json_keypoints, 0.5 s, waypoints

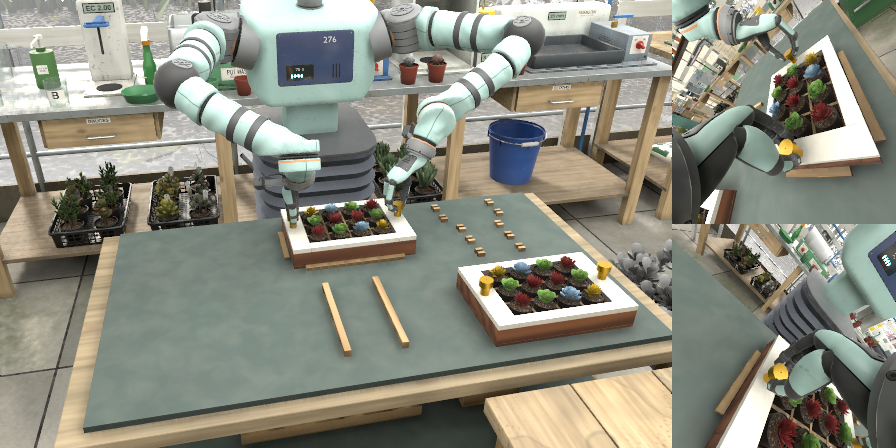R 430 -116 88, 0 -1 -100, -100 9 0, 18, tips 11 23 104, 18 53 106, 4 53 105. L 427 116 87, -2 1 -100, -51 86 2, 18, tips 12 -24 104, 19 -54 106, 4 -55 105. Base. Camera 1549 -258 699, -85 18 -49, 21 98 0
{"right": {"points": [430.8, -115.0, 207.7, 449.3, -117.4, 87.7, 411.6, -114.0, 87.8], "thumb": [11.2, 22.7, 104.4], "index": [18.1, 53.4, 105.6], "middle": [3.7, 52.9, 105.3]}, "left": {"points": [429.1, 114.9, 206.6, 417.5, 132.5, 86.9, 436.8, 100.1, 86.3], "thumb": [12.4, -23.9, 104.0], "index": [18.6, -53.5, 105.7], "middle": [3.6, -54.9, 105.2]}, "base": [0.0, 0.0, 0.000]}

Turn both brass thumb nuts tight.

{"right": {"points": [431.1, -115.7, 208.2, 437.0, -125.5, 88.2, 423.9, -106.8, 88.3], "thumb": [13.6, 34.9, 101.7], "index": [17.6, 46.0, 103.3], "middle": [3.7, 47.7, 103.2]}, "left": {"points": [429.6, 115.7, 207.3, 432.4, 127.7, 87.4, 424.9, 105.9, 87.2], "thumb": [14.0, -32.7, 101.7], "index": [17.6, -45.2, 103.4], "middle": [3.9, -51.1, 104.0]}}
